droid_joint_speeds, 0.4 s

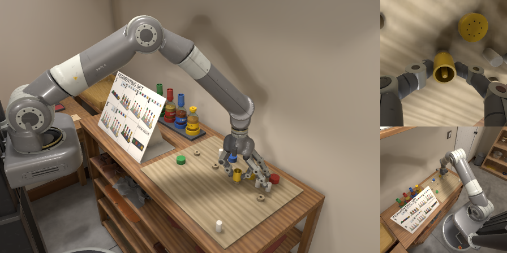R joints 5 56 -12 81 0 50 14, 694 -148 55, 3 -3 -100, 67 -74 4, 24, tips 0 -25 175, 30 110 168, 0 23 177, -30 110 168. Torso joints 810. Base. Camera 140 -897 796, 37 78 -50, 91 -42 1

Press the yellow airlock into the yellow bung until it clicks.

[-0.21, -0.23, -0.04, 0.12, -0.06, 0.13, 0.11, 0.94, 0.000, 0.000, 0.000, 0.000, -0.025, 0.014, 0.000, 0.000, 0.000, 0.000, -0.025, 0.014, -0.001, 0.000, 0.000, 0.000]
